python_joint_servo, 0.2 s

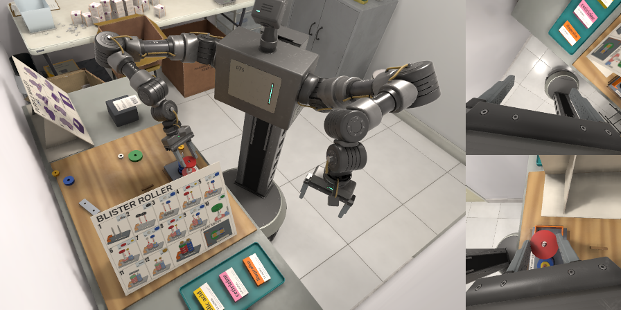R joints 104 38 -109 128 -40 -4 -82, 445 -88 148, 11 56 -82, 98 -19 0, 51. L joints -29 140 32 103 -70 39 137, 479 415 315, 0 0 -100, 0 -100 0, 110. Torso joints 732. Base. Camera 1083 397 1090, -60 -28 -75, -50 86 8
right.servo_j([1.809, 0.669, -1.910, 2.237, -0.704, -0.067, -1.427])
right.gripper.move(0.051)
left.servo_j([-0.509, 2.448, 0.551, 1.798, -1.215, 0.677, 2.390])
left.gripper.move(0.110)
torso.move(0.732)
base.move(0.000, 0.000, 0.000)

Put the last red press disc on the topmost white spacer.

right.servo_j([1.768, 0.668, -1.919, 2.226, -0.692, -0.097, -1.460])
right.gripper.move(0.041)
